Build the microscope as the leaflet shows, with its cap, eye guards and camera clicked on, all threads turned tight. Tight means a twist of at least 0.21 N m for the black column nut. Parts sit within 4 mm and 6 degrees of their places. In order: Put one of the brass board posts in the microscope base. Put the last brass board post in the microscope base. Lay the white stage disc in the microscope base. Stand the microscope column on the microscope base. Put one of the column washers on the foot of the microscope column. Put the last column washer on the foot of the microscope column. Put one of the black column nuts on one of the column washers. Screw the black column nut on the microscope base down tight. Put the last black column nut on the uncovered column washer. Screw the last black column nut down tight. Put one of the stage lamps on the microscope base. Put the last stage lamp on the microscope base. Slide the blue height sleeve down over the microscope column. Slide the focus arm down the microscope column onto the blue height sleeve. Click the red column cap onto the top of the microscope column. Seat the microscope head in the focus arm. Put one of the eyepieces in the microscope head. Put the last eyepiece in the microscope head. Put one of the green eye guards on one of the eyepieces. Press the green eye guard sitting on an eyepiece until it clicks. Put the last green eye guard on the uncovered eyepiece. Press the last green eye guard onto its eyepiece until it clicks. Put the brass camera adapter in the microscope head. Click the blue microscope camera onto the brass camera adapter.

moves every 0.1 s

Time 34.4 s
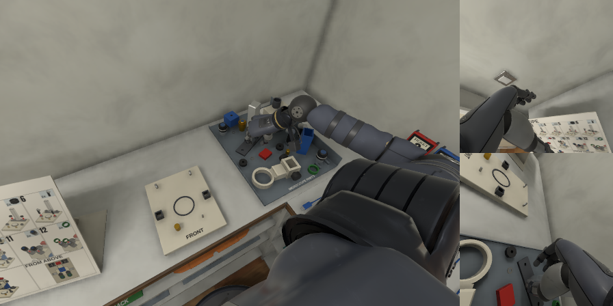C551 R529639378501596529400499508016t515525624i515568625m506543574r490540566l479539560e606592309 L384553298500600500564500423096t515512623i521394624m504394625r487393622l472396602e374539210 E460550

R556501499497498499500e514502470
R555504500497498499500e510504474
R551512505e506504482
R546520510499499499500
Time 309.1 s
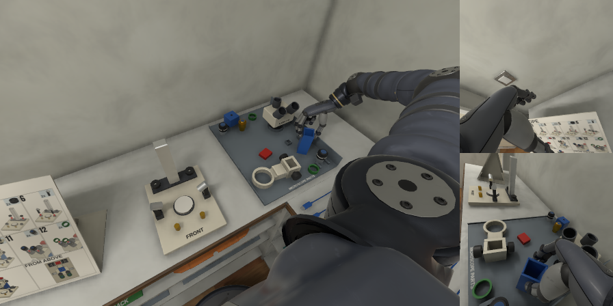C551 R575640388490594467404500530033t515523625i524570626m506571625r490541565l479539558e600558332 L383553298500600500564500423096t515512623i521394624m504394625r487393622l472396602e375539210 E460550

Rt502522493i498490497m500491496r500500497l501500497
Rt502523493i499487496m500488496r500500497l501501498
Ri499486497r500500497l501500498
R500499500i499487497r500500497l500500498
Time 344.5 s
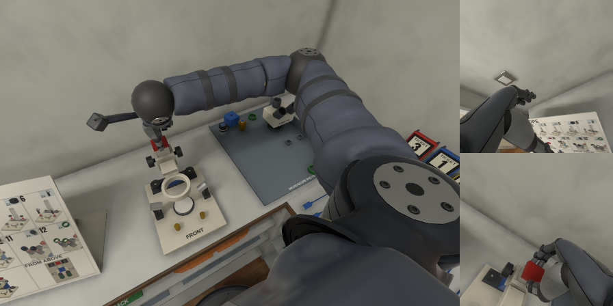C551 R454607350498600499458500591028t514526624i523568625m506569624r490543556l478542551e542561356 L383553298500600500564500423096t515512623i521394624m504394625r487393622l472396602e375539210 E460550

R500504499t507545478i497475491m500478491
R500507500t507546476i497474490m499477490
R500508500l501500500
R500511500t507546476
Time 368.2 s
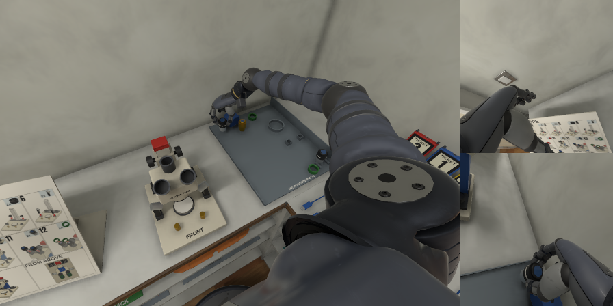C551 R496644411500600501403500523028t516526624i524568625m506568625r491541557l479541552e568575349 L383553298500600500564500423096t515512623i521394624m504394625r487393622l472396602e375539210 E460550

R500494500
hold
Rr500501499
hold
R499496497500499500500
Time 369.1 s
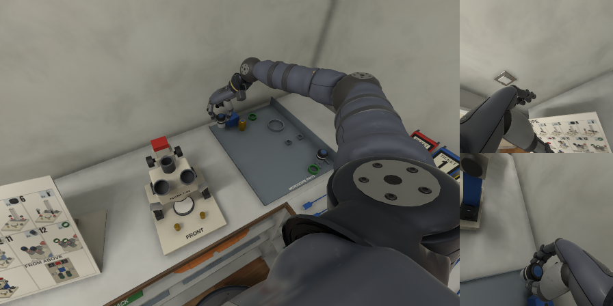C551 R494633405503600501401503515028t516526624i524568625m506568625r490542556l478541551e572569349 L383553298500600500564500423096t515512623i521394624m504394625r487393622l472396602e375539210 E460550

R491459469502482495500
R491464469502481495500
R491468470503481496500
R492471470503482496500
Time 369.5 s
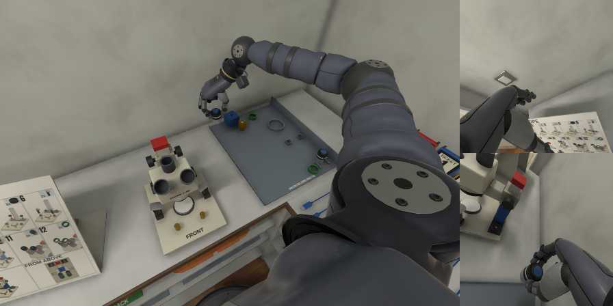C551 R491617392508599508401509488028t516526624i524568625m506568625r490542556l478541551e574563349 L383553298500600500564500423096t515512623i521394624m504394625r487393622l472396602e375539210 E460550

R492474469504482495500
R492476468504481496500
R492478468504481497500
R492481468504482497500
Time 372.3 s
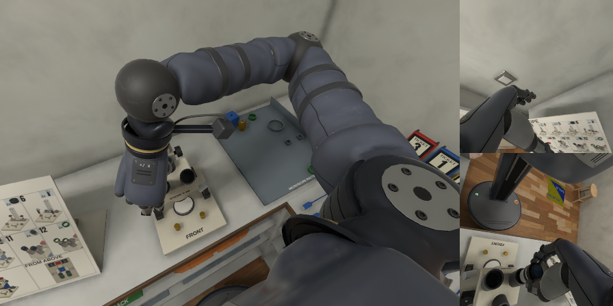C551 R467593307476585546488545411028t515526624i523568625m506569625r490543556l478541551e537553356 L383553298500600500564500423096t515512623i521394624m504394625r487393622l472396602e375539210 E460550

R502503502
R502503503
R501503503
R500504503
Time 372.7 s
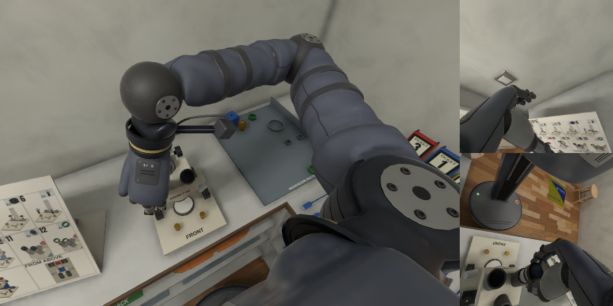C551 R467595308475585546488545411028t515526624i523568625m506569625r490543556l478541551e539554356 L383553298500600500564500423096t515512623i521394624m504394625r487393622l472396602e375539210 E460550

R499504502
R499504502500499500500
R499505502
R499505502
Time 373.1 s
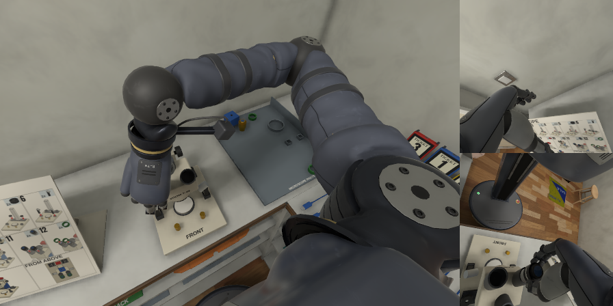C551 R467597309475585546489545411028t515526624i523568625m506569625r490543556l478541551e539556356 L383553298500600500564500423096t515512623i521394624m504394625r487393622l472396602e375539210 E460550

R499504502
R499504502
R499504502
R499504502
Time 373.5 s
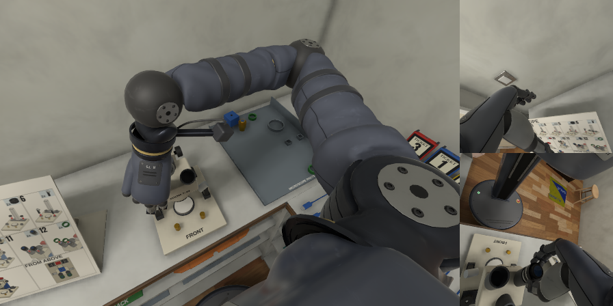C551 R466599310475585546489544411028t515526624i523568625m506569625r490543556l478541551e540557356 L383553298500600500564500423096t515512623i521394624m504394625r487393622l472396602e375539210 E460550

R499504502
R499504502
R499504502
hold
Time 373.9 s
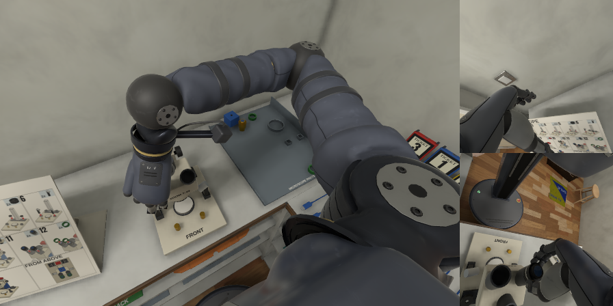C551 R466601310475585546489544411028t515526624i523568625m506569625r490543556l478541551e540558356 L383553298500600500564500423096t515512623i521394624m504394625r487393622l472396602e375539210 E460550

hold
Rt500518495i499491498m500490497
Rt500504499i500498499m500498499
Rt500499500i500501500m500501500
Rt500498500i500502500m500502500
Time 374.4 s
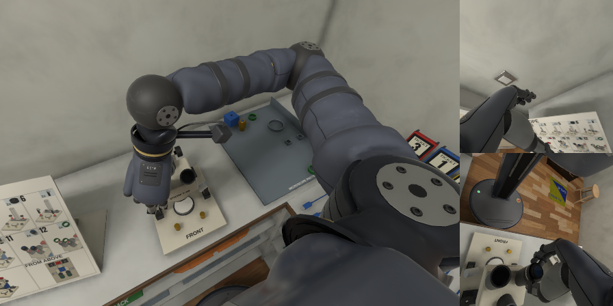C551 R466601311475585546489545411031t515523624i524570625m506570626r490543556l478541551e540558356 L383553298500600500564500423096t515512623i521394624m504394625r487393622l472396602e375539210 E460550

Rt500497500i500503500m500503500
Rt500495500i500505500m500505500r500500501l500500501
Rt500492500i500508500m500508500r500499502
Rt500494500i500506500m500506500r500498506l500498505
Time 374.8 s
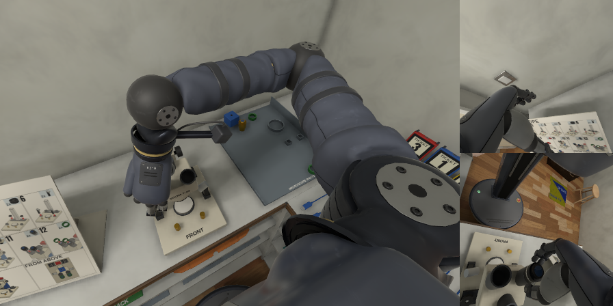C551 R466601311475585546489545411042t515518624i524575625m506576626r490542557l478541552e540558356 L383553298500600500564500423096t515512623i521394624m504394625r487393622l472396602e375539210 E460550

Rr500499504l500499503
Rl501497504
R501497499r500500502l501499503
R504489494l501499503
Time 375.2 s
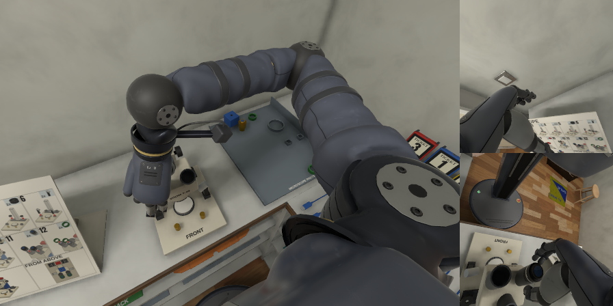C551 R466600310475585546489544411049t515515624i524578625m506579626r490541562l479539557e540558356 L383553298500600500564500423096t515512623i521394624m504394625r487393622l472396602e375539210 E460550

R508480493r500500502
R516474499499500500500r500500502
R524471508499501499500l500501501
R531468515498501497500r500500502
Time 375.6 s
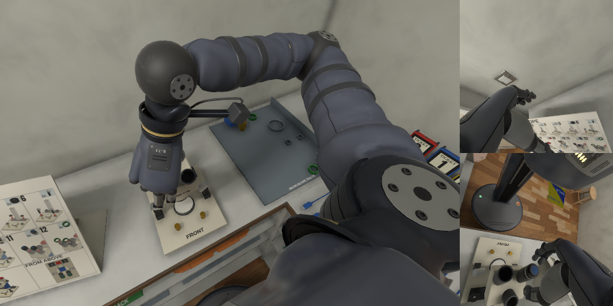C551 R472590310475586545489544411049t515515624i524578625m506579626r490541564l479539559e546553356 L384553298500600500564500423096t515512623i521394624m504394625r487393622l472396602e375539210 E460550

R536467520496501496500r500499501e542484495
R538469523495501495500r500499501
R540474524495501495500
R543484525495500494500
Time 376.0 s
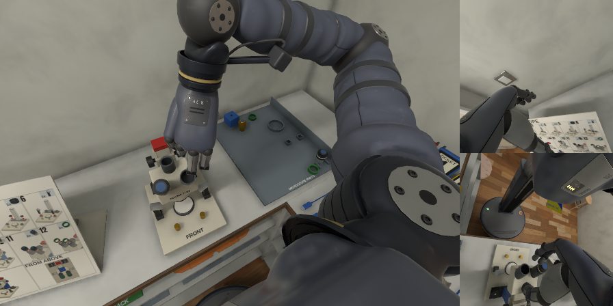C551 R491577320482590539491538408049t515515624i524578625m506579626r490540566l479539559e564549353 L383553298500600500564500423096t515512623i521394624m504394625r487393622l472396602e375539210 E460550

R545495526495501494500
R545508527495501494500
R544518526495501493500
R542525525494501493500
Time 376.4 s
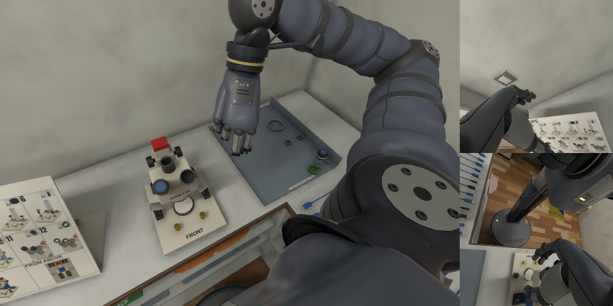C551 R510581330490594532493531405049t515515624i524578625m506579626r490540566l479539559e584552344 L383553298500600500564500423096t515512623i521394624m504394625r487393622l472396602e374539210 E460550

R539527524494501493500
R539528523494501493500
R539529523494501493500
R539529523494501493500
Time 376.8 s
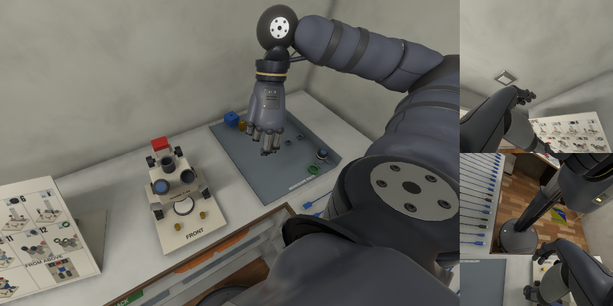C551 R527594340500597522494522403049t515515624i524578625m506579626r490540566l479539559e597554335 L383553298500600500564500423096t515512623i521394624m504394625r487393622l472396602e375539210 E460550

R539528523495501493500
R539528523495501493500
R539529523494501493500
R539529523494501493500
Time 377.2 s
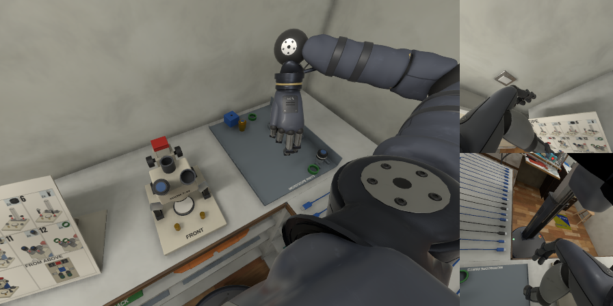C551 R544606350509599513494514401049t515515624i524578625m506579626r490540566l479539559e603554329 L383553298500600500564500423096t515512623i521394624m504394625r487393622l472396602e375539210 E460550

R539529523495501493500
R539528523495501493500
R539528523495501494500
R539529523496501494500
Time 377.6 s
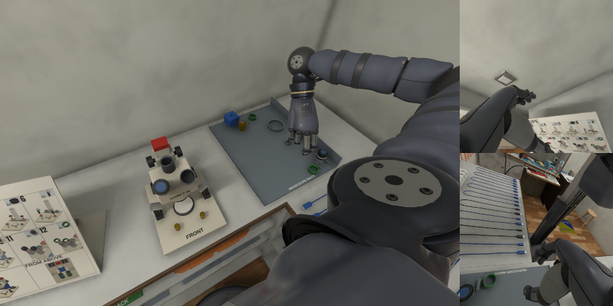C551 R562618359518598505494506400049t515515624i524578625m506579626r490540566l479539559e604554328 L383553298500600500564500423096t515512623i521394624m504394625r487393622l472396602e375539210 E460550

R538529523496500495500
R538529522496500495500
R538530522497500495500
R537532521498500497500
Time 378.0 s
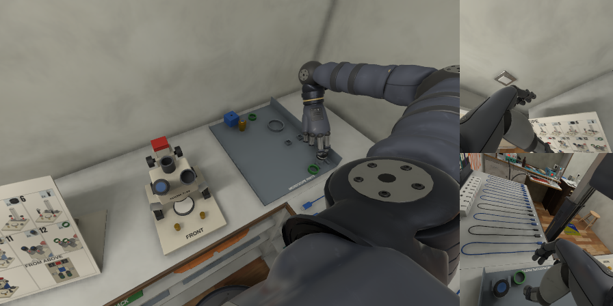C551 R579631368525597498493500400049t515515624i524578625m506579626r490540566l479539559e601557331 L383553298500600500564500423096t515512623i521394624m504394625r487393622l472396602e375539210 E460550

R533531519499500498500
R525525515
R516517510
R507509504
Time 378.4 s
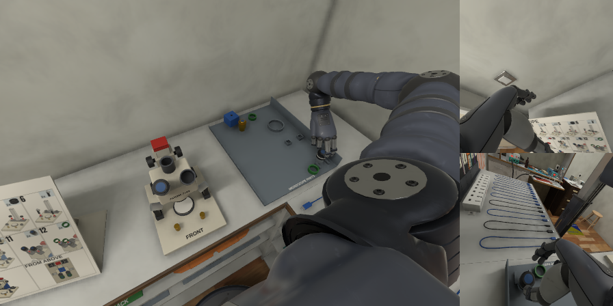C551 R588641373526597497493499400049t515515624i524578625m506579626r490540566l479539559e597562334 L383553298500600500564500423096t515512623i521394624m504394625r487393622l472396602e374539209 E460550

R502502501
hold
hold
R499507502
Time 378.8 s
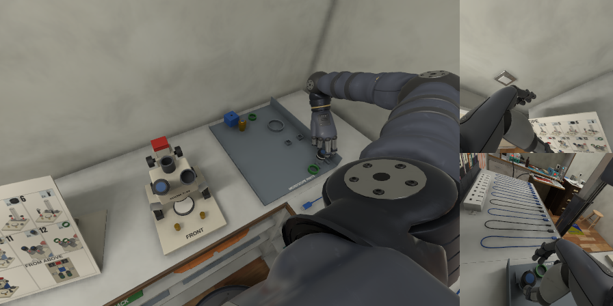C551 R589641374526597498493500400049t515515624i524578625m506579626r490540566l479539559e597562335 L383553298500600500564500423096t515512623i521394624m504394625r487393622l472396602e375539210 E460550

R499515503501500500500
R499518502
R499517501
R500514500
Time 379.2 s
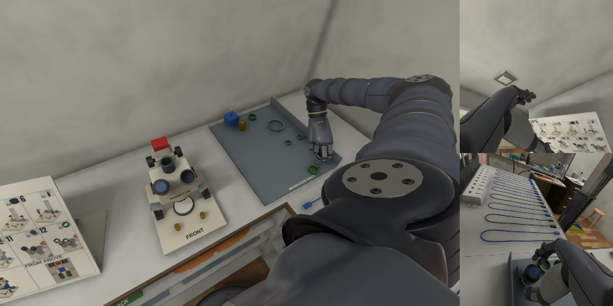C551 R588648375526597499493500400049t515515624i524578625m506579626r490540566l479539559e594565336 L383553298500600500564500423096t515512623i521394624m504394625r487393622l472396602e375539209 E460550

R500510499
R500505500
R500502500
hold
Rt500504500i500496500m500495500
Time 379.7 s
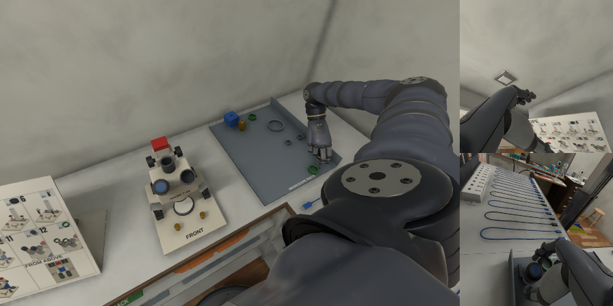C551 R588651375526597499493500400049t515515624i524578625m506579626r490540566l479539559e593566337 L383553298500600500564500423096t515512623i521394624m504394625r487393622l472396602e375539210 E460550

Rt500512500i500488500m500487500
Rt500512500m500487500
Rt500511500i500488500m500487499
Rt501503499i500499500m500497499
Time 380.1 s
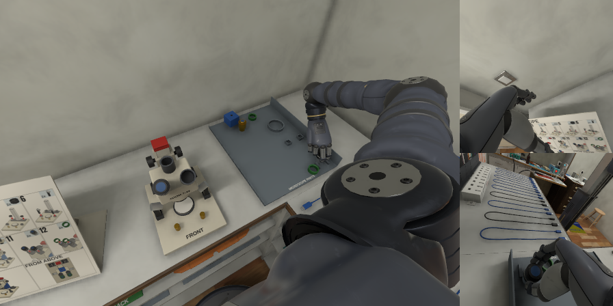C551 R588651374526597499493500400030t515523625i524568626m506568626r490540566l479539559e593566337 L383553298500600500564500423096t515512623i521394624m504394625r487393622l472396602e375539210 E460550

Rt501515495i499496498m500494496r500500498l500500498
Rt502526491i498491496m500490494r500500497
Rt502528491i498488496m500487494l501500497
Ri498486497m499485495r500500497
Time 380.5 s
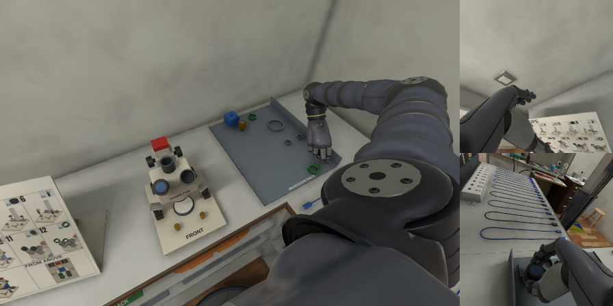C551 R588651374526597499493500400028t515525624i524568625m506568625r490540563l479539557e593566337 L383553298500600500564500423096t515512623i521394624m504394625r487393622l472396602e374539209 E460550

Rr500500497l501501498
R500498500r500500497l500500498
R500495500i498487496r500500497l500500498
R500490500
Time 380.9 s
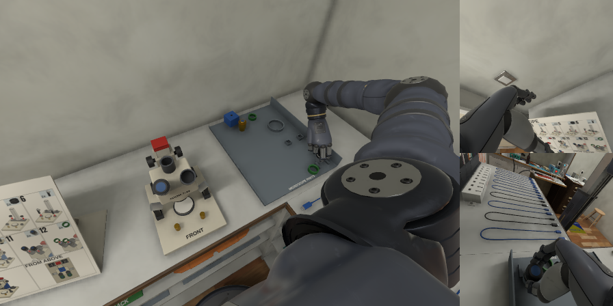C551 R588650374526597499493500400028t515525624i524567625m505567625r491540560l479540554e594566337 L383553298500600500564500423096t515512623i521394624m504394625r487393622l472396602e375539210 E460550

R500486500r500501497l500501498
R500485500
R499486499
R500489500r499501499l500501499
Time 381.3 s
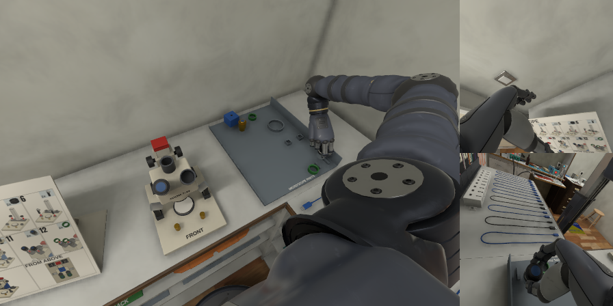C551 R588644375526597499493501400028t515525624i523567625m505567625r491541557l479541552e596563336 L383553298500600500564500423096t515512623i521394624m504394625r487393622l472396602e375539210 E460550

R500494500
R500498500
Rt502527491r500501499l500501499
hold
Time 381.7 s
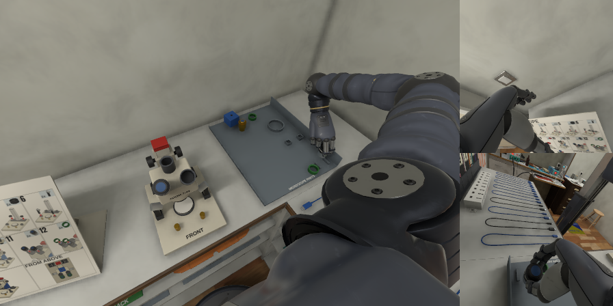C551 R588643374526597499493500400028t515525624i523567625m505567625r490542556l478542551e596563335 L383553298500600500564500423096t515512623i521394624m504394625r487393622l472396602e375539210 E460550

R498498499
R490494493
R480488487501500500500
R469481480503498501500
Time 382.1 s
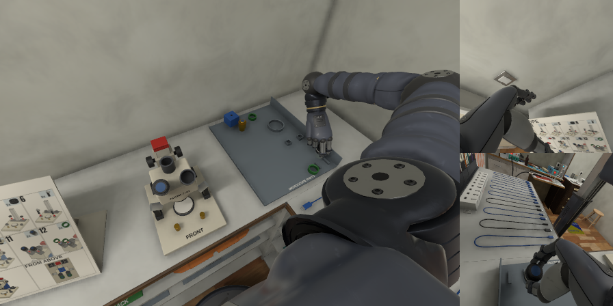C551 R584640372526597499494501400028t515525624i523567625m505567625r490542556l478542551e597561334 L383553298500600500564500423096t515512623i521394624m504394625r487393622l472396602e374539209 E460550

R462477475504497501500
R460475472504497501500
R460475472505497501500
R459475473506496502500
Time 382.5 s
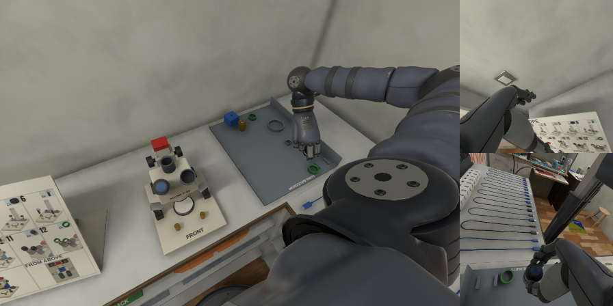C551 R565629360525597509499510400028t515525624i523567625m505567625r490542556l478542551e602556330 L383553298500600500564500423096t515512623i521394624m504394625r487393622l472396602e375539210 E460550

R459476473506495502500
R459476472506495502500
R460476472506495502500
R460476473506495502500
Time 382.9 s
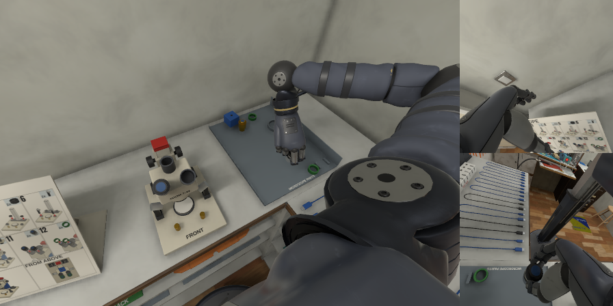C551 R548619349521596521507520402028t515525624i523567625m505567625r490542556l478542551e602556330 L383553298500600500564500423096t515512623i521394624m504394625r487393622l472396602e375539210 E460550

R460476473507495502500
R460476473507495502500
R460476473507495502500e476506521
R460476473507495503500
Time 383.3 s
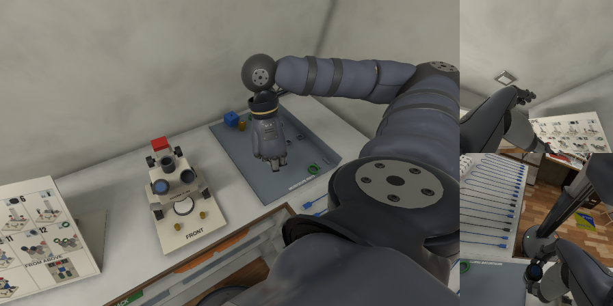C551 R530608338516593533513531406028t515525624i523567625m505567625r490542556l478542551e594559337 L383553298500600500564500423096t515512623i521394624m504394625r487393622l472396602e374539210 E460550

R460475473507495503500
R460476472506495502500
R460476473506496502500
R459476473506496503500e443494524
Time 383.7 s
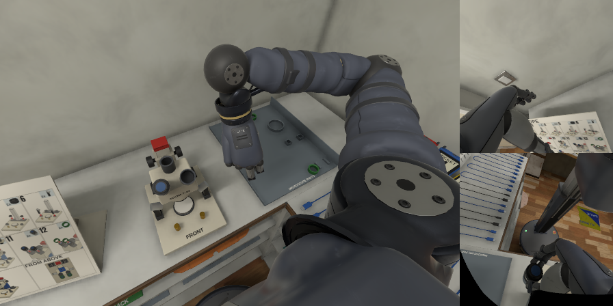C551 R513598327510590543519541410028t515525624i523567625m505567625r490542556l478542551e575561348 L383553298500600500564500423096t515512623i521394624m504394625r487393622l472396602e375539210 E460550

R459477473505496503500e443478520
R459478473505496502500t501527491m501487495r500501500e441471515 Le500500500
R459480474505496502500e442470510
R456491479503497502500e444477504
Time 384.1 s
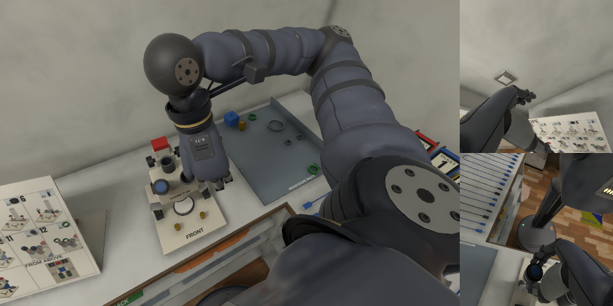C551 R495589316505586550523548415028t514525624i523567625m506568626r490543556l478542551e550551355 L383553298500600500564500423096t515512623i521394624m504394625r487393622l472396602e375539210 E460550

R455503485502498502500e447488499
R464512491501499501500e460500498
R476514497
R489509500
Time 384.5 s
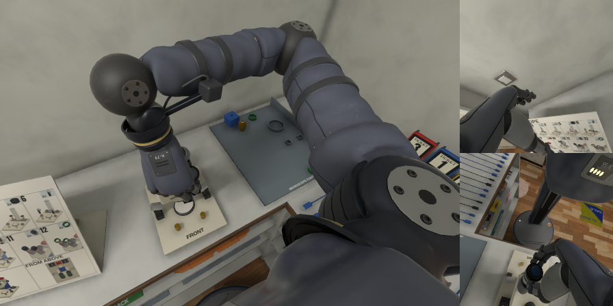C551 R481593313504586551523549416028t513525624i524567625m507568626r490543556l478542551e533549355 L384553298500600500564500423096t515512623i521394624m504394625r487393622l472396602e375539210 E460550

hold
hold
hold
R499500500
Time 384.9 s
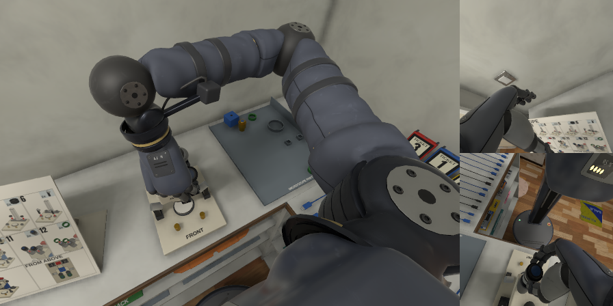C551 R481594313503586551523549416028t513525624i524567625m507568626r490543556l478542551e532549355 L383553298500600500564500423096t515512623i521394624m504394625r487393622l472396602e375539210 E460550

R499502501t504527492
R499504501
R499504502
R499504502
